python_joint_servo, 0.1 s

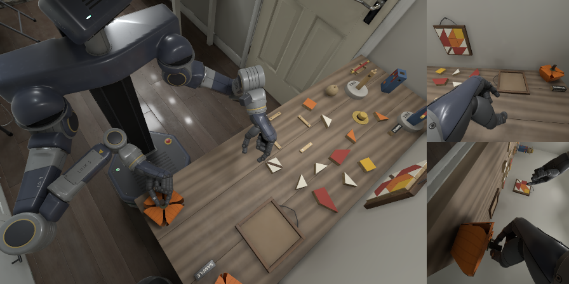R joints 28 84 -98 138 7 -95 20, 430 -66 97, 82 -38 -42, 44 90 4, 4, tips 15 31 124, 16 57 125, 7 44 66, -10 41 58, -22 41 53. L joints 58 65 -39 115 62 -98 63, 484 242 168, 22 -53 -82, -93 -38 0, 24, tips 15 -21 124, 15 -75 126, 6 -44 74, -10 -40 66, -22 -39 60. Torso joints 404. Base. Camera 617 -81 802, -33 34 -88, 59 80 8
right.servo_j([0.492, 1.460, -1.717, 2.402, 0.131, -1.660, 0.353])
right.gripper.move(0.004)
right.move_thumb(0.015, 0.031, 0.124)
right.move_index(0.016, 0.057, 0.125)
right.move_middle(0.007, 0.044, 0.066)
right.move_ring(-0.010, 0.041, 0.058)
right.move_little(-0.022, 0.041, 0.053)
left.servo_j([1.018, 1.130, -0.674, 2.005, 1.088, -1.711, 1.099])
left.gripper.move(0.024)
left.move_thumb(0.015, -0.021, 0.124)
left.move_index(0.015, -0.075, 0.126)
left.move_middle(0.006, -0.044, 0.074)
left.move_ring(-0.010, -0.040, 0.066)
left.move_little(-0.022, -0.039, 0.060)
torso.move(0.404)
base.move(0.000, 0.000, 0.000)

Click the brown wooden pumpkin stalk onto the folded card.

right.servo_j([0.495, 1.455, -1.730, 2.400, 0.118, -1.655, 0.357])
right.gripper.move(0.000)
right.move_thumb(0.016, 0.038, 0.122)
right.move_index(0.017, 0.051, 0.123)
right.move_middle(0.007, 0.044, 0.065)
right.move_ring(-0.010, 0.041, 0.059)
right.move_little(-0.021, 0.041, 0.053)
left.move_thumb(0.015, -0.020, 0.124)
left.move_little(-0.021, -0.039, 0.060)
